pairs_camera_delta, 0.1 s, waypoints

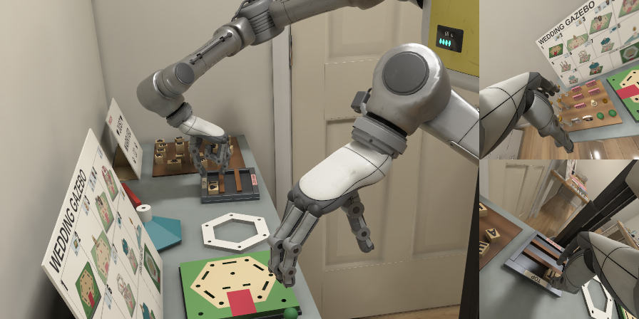R -65 25 1299, 4 93 38, 100 -6 3, 16, tips 15 28 134, 16 73 135, 7 48 67, -11 46 60. L 103 117 675, 5 92 40, 91 -21 36, 104, tips 9 10 133, 25 -112 135, 6 -113 135, -11 -113 131. Base. Camera 596, -5 -92 -39

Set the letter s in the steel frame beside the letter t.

R: position x=-1 y=-20 z=-3 rotation rx=-0.4 ry=+4.6 rz=+4.6 grip=-1 thumb thumb_x=+0 thumb_y=+0 thumb_z=+0 index index_x=+0 index_y=+0 index_z=+0 middle middle_x=+0 middle_y=-2 middle_z=+8 ring ring_x=+0 ring_y=-3 ring_z=+7 | L: position x=+0 y=+0 z=+0 rotation rx=+0.0 ry=+0.0 rz=+0.1 | base forward=+0 left=+0 turn_left=+0.0
